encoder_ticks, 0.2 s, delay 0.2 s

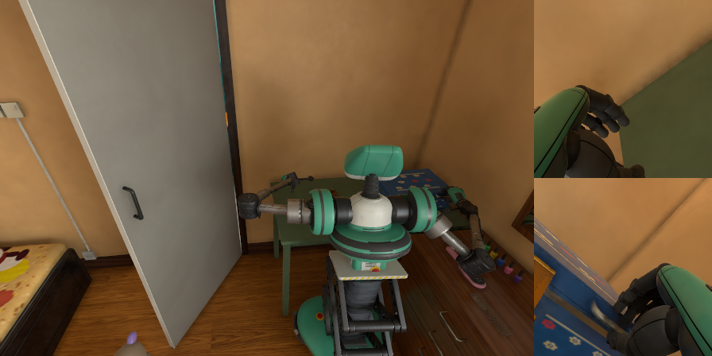R joints 142 144 -122 111 127 -24 -75, 412 -579 137, 75 -13 -65, 66 6 74, 18, tips 15 30 125, 21 66 127, 4 60 125, -12 61 121, -28 62 110. L joints 96 83 -88 131 38 -58 68, 535 284 138, 28 2 -96, -96 -8 -28, 48, tips 15 -15 124, 21 -78 126, 4 -78 125, -12 -79 122, -27 -81 109. Torso joints 159. Base. Camera -814 420 1080, 84 0 -54, -1 -100 -3
3662,3689,660,3315,3496,1779,1191,18,15,30,125,21,66,127,4,60,125,-12,61,121,-28,62,110,3138,2998,1047,3539,2475,1384,2825,48,15,-15,124,21,-78,126,4,-78,125,-12,-79,122,-27,-81,109,159,0,0,2048

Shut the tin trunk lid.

3657,3679,651,3308,3491,1786,1194,2,15,47,120,21,51,122,4,60,125,-13,61,122,-28,62,110,3139,2994,1048,3536,2477,1383,2824,48,15,-15,124,21,-78,126,4,-79,125,-12,-79,122,-27,-81,109,158,0,0,2048
